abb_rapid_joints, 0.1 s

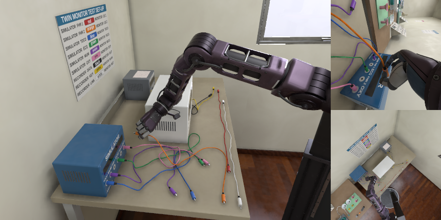R joints -39 116 -70 85 104 71 -25, 241 -664 151, 38 -63 -67, 88 48 5, 2, tips 14 28 90, 17 48 92, 6 38 52, -9 36 46, -19 36 42. Torso joints 715. Base. Camera 735 -130 666, -68 -54 -49, -61 79 -4
MoveAbsJ [-38.8,115.7,-70.0,84.6,103.7,70.5,-24.6], vmax, fine, tool0;
g_MoveTo 2.5;
Set_thumb [14.4,27.9,90.3];
Set_index [16.9,48.0,91.6];
Set_middle [5.6,37.9,52.0];
Set_ring [-8.7,36.3,46.4];
Set_little [-18.5,35.6,42.0];
Set_torso [714.5];
Set_base [0.0,0.0,0.0];

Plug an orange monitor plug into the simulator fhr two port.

MoveAbsJ [-32.7,114.9,-72.2,84.7,100.9,67.6,-25.2], vmax, fine, tool0;
g_MoveTo 0.0;
Set_thumb [15.8,36.2,87.1];
Set_index [17.4,39.0,86.4];
Set_middle [5.6,37.9,51.9];
Set_ring [-8.6,36.2,46.5];
Set_little [-18.1,35.2,42.6];
Set_base [0.1,0.0,0.0];
